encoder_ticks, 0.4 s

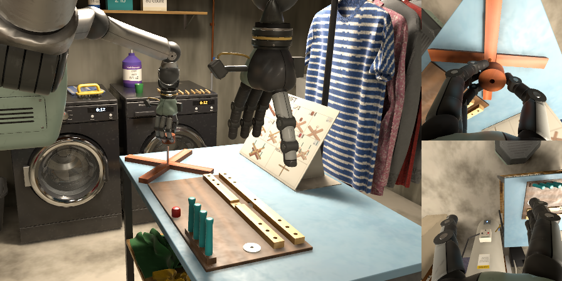R joints -14 133 25 125 -67 36 57, 415 -336 379, 0 0 -100, 0 100 0, 126, tips 0 -75 145, 23 74 147, 0 74 147, -23 74 147. L joints 99 61 -124 64 -68 15 -40, 528 587 119, -1 1 -100, 70 71 0, 39, tips 0 30 144, 23 -14 147, 0 -27 147, -23 -15 147. Torso joints 799. Base. Camera 82 -922 580, 36 89 -29, 93 -37 2
1889,3563,2327,3468,1288,2457,2700,126,0,-75,145,23,74,147,0,74,147,-23,74,147,3171,2739,632,2774,1278,2215,1596,39,0,30,144,23,-14,147,0,-27,147,-23,-15,147,799,0,0,2048

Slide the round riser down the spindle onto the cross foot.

1889,3563,2327,3468,1288,2457,2700,126,0,-75,145,23,74,147,0,74,147,-23,74,147,3160,2738,635,2770,1279,2232,1594,24,0,4,136,23,2,141,0,-14,143,-23,-1,142,799,0,0,2048
